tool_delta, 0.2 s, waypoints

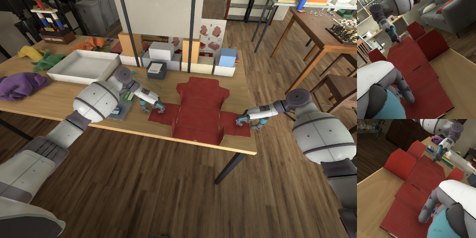R 366 626 430, -14 99 3, -97 -14 20, 26, tips 24 26 133, 25 91 135, 8 55 93. L -140 625 532, 13 99 -3, -97 14 20, 27, tips 24 -25 133, 25 -91 135, 8 -54 93. Base. Camera 629, 0 79 61, 100 0 0

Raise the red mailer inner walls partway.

R500506506500500500501t500499499i500500500m500500500 L501494506500500500501t500500500i500500500m500500500 B500500500
